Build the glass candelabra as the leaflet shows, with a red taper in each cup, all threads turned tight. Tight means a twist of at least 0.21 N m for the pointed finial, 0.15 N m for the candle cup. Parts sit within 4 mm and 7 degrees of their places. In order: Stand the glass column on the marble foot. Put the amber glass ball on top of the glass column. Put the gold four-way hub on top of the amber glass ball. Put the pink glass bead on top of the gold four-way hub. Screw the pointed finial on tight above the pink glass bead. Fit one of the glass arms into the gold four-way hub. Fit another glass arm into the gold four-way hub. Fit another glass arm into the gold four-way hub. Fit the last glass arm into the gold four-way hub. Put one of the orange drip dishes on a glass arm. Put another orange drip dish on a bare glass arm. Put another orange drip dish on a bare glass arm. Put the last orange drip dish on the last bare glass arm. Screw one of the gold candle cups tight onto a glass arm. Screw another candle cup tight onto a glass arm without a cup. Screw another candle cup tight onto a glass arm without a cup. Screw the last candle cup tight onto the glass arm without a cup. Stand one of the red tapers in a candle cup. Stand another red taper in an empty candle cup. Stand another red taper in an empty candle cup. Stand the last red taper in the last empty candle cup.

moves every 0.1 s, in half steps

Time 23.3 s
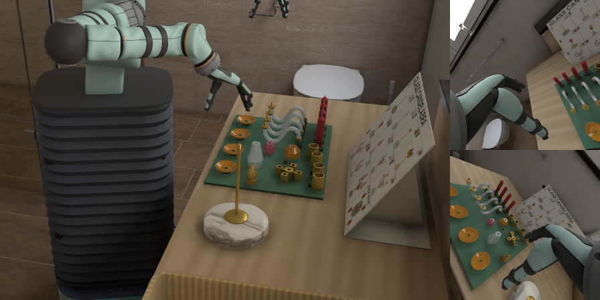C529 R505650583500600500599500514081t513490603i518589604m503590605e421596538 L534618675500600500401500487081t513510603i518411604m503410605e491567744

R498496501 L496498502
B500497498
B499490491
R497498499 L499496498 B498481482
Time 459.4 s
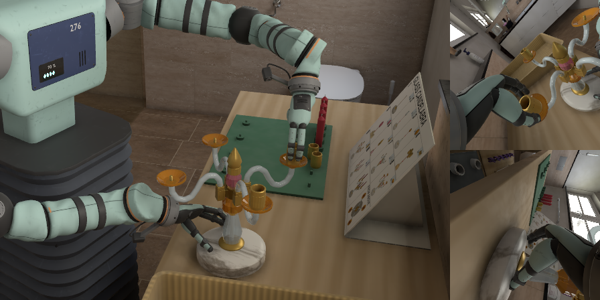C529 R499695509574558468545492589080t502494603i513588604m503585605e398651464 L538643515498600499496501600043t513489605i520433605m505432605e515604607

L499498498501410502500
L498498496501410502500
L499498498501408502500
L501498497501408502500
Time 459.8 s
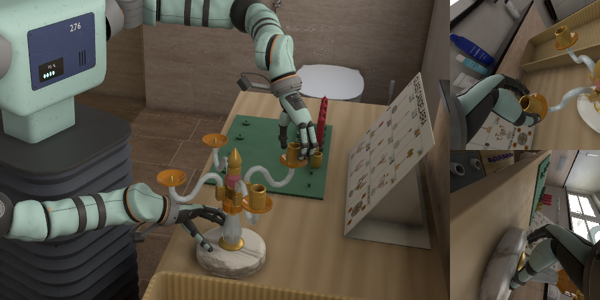C529 R499695509574558468545492589080t502494603i513588604m503585605e398651464 L538643515497600498433500574043t513489605i520433605m505432605e516598607

L502496499501406502500
L502496499504406503500t500497500i500503500m500502500
L502498499504408503500t500495500i500505500m500505500
L499498498505412502500
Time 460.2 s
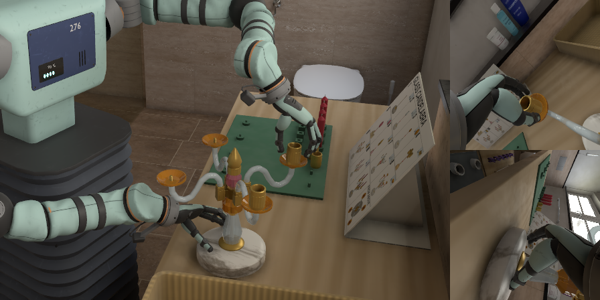C529 R499695509574558468545492589080t502494603i513588604m503585605e398651464 L538643514497600496401497513039t513486605i520436605m505434605e515593594

L498498501504426500500t500495500i500504500m500505500
L500496500504444500500t500496500i500504500m500505500
L500498500503468501500t500496500i500504500
Lt500495500i500504500m500505500
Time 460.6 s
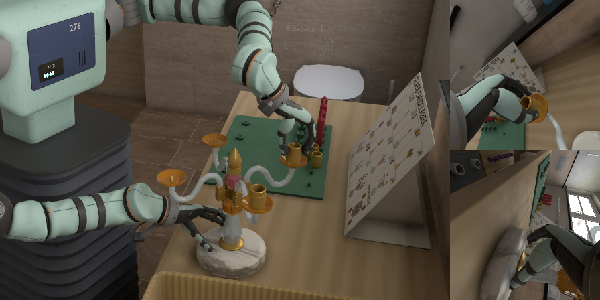C529 R499695509574558468545492589079t502494603i513588604m503585605e398651464 L538643514498600497404497471029t513482605i520441605m505440605e512590583

Lt499495500i500504500m500504500
L499498503500502500500t499500499i500504500m500505500
Li500504500m500499500
L500498500500504500500t500492498i499502499m500503499
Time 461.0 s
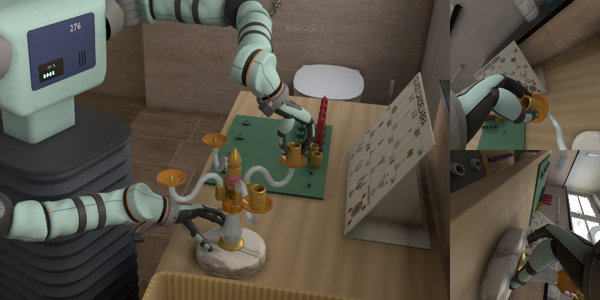C529 R499695509574558468545492589080t502494603i513588604m503585605e398651464 L538643515498600497404497471026t513481604i520444605m505442606e512589583

L499498498500518500500t501481495i499506498m500507497
L500498500500536500500t503474492i498509497m500511496
L499498503500554500500t502476492i499510497
L499498503497568499500t502475491i498512496m500512495e514516558
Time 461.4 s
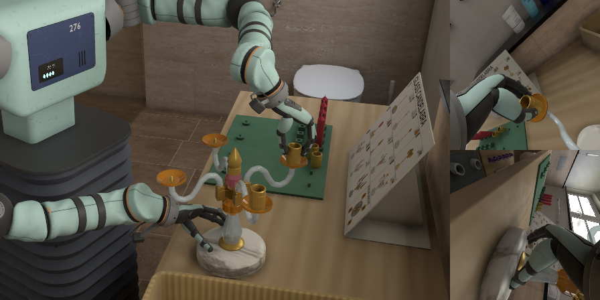C529 R499695509574558468545492589079t502494603i513588604m503585605e398651464 L538643514498600498400497496022t514478604i520444605m505443605e514592589

L501498502497574499500t501474491m500513495
L500498500497576499500
L500498500497576499500
L499498503496576497500
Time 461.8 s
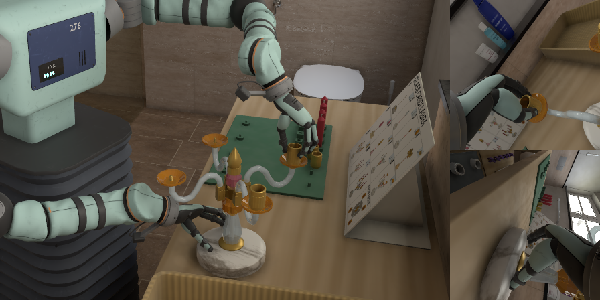C529 R499695509574558468545492589080t502494603i513588604m503585605e398651464 L538643514497600498414499550022t514478604i520444605m505443605e516596602

L499498503496576497500
L500498500497576499500
L500500500497574499500
L500498500497574499500
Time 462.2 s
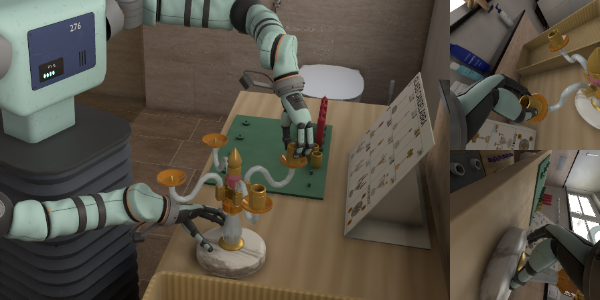C529 R499695509574558468545492589080t502494603i513588604m503585605e398651464 L538643514498600498455501589022t514478604i520444605m505443605e516600609

L500498500497574499500
L500498500497572499500
L498498501497566499500
L498498501497558499500
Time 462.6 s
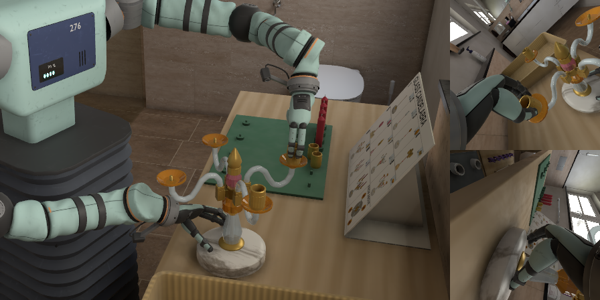C529 R499695509574558468545492589080t502494603i513588604m503585605e398651464 L538643515498600498507503600022t514478604i520444605m505443605e515604606

L498498501499550498500
L499498498499544498500
L499498498500538500500
L498498501500530500500
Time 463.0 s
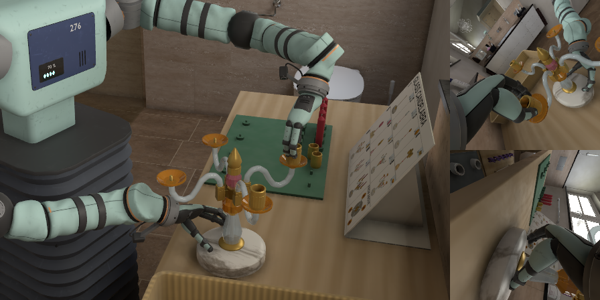C529 R499695509574558468545492589080t502494603i513588604m503585605e398651464 L538643515497600497541504591022t514478604i520444605m505443605e514606598

L498498501499522498500
L497498499499518498500
hold
hold
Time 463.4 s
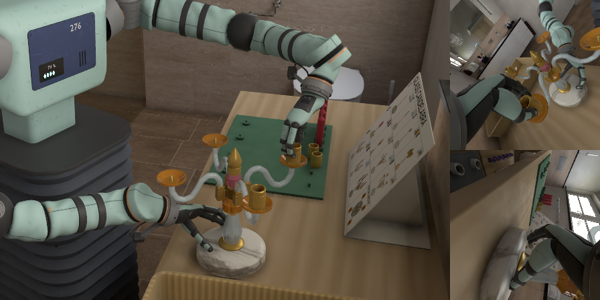C529 R499695509574558468545492589080t502494603i513588604m503585605e398651464 L538643515498600497552504585022t514478604i520444605m505443605e514606594

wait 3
Lt500487496i499506498m500507497
Lt500499500i500500501m500501500
Lt500501500i500499500m500499500
Lt500501500i500498500m500498500
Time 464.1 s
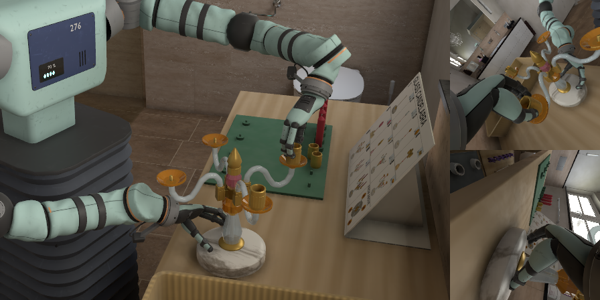C529 R499695509574558468545492589080t502494603i513588604m503585605e398651464 L538643515498600497552504585025t514481605i520443605m505442605e514606594

L500498500t500501500i500498500m500497500
Lt500501500i500497500m500497500
Lt500508500i500492500m500492500
Lm500494500
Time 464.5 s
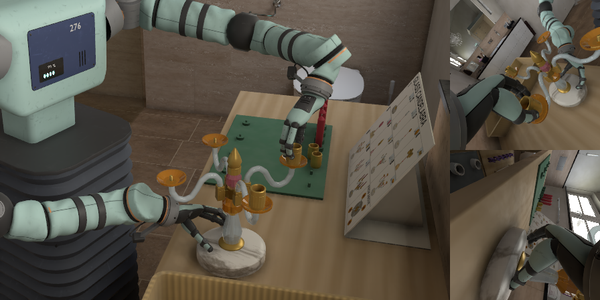C529 R499695509574558468545492589080t502494603i513588604m503585605e398651464 L538643515498600497552504585035t513485605i520437605m505436605e514606594

Lt499505500
hold
hold
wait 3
L499500498503488501500t500501500i500499500m500499500
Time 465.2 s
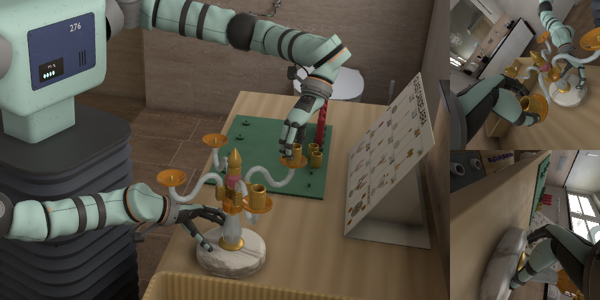C529 R499695509574558468545492589080t502494603i513588604m503585605e398651464 L538643515498600497551504586041t513488605i520434605m505434605e514606594

L499500498505470502500
L500498500505442502500i500499500
L502496499503416501500
L500498500502406499500
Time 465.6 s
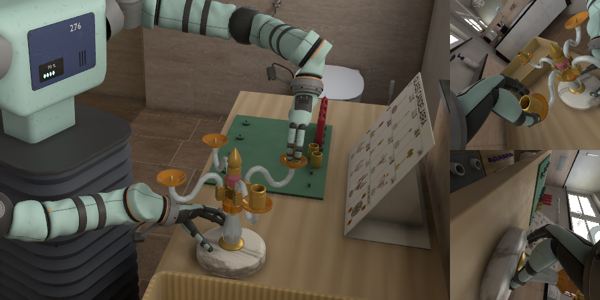C529 R499695509574558468545492589080t502494603i513588604m503585605e398651464 L538643515497600500503500600043t513489605i520433605m505433605e515604603

L497498499501406502500t500497500i500503500m500503500
L499496498501406502500t500495500i500505500m500505500
L501498497503408501500t500495500m500505500
L501496497500424500500t500495500i500505500m500505500
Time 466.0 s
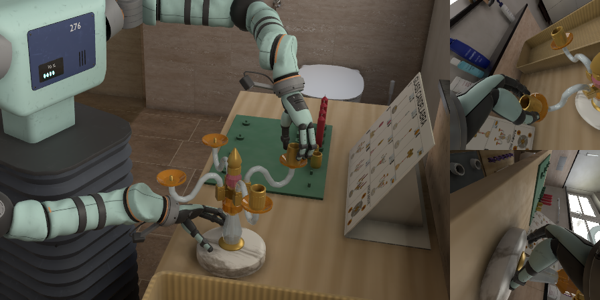C529 R499695509574558468545492589080t502494603i513588604m503585605e398651464 L538643514497600500439498579034t513484605i520438605m505438605e516597607

L499496498500444500500t500495500i500505500m500505500
L499498498502468499500t500495500i500505500m500505500
Lt500495500i500505500m500505500
L500498500500500500500t500497500i500505500m500505500
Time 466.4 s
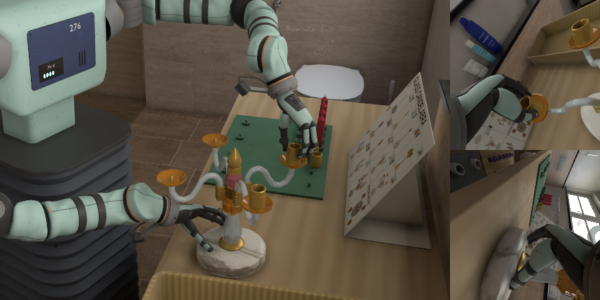C529 R499695509574558468545492589080t502494603i513588604m503585605e398651464 L538643514497600499424499565025t513480605i520443605m505442606e516595604

Lt500500499i500503500m500500499
Lt501488497i499504499m500505498
L498498501500504500500t502478493i499508497m500509496
L498498501500518500500t503471490i498512496m500513495
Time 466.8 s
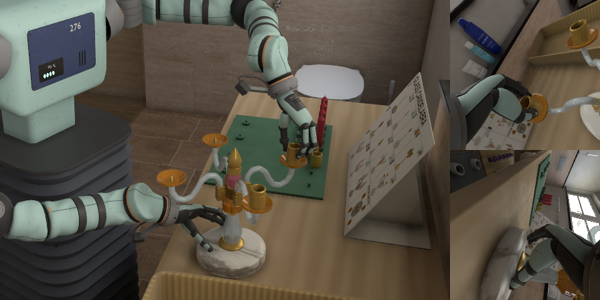C529 R499695509574558468545492589080t502494603i513588604m503585605e398651464 L538643514497600499427499568022t513478604i520444605m505443605e516595605

L500498500500534500500t502473490
L500498500497552499500i498513496m499514495
L498498501497564499500
L498498501497570499500
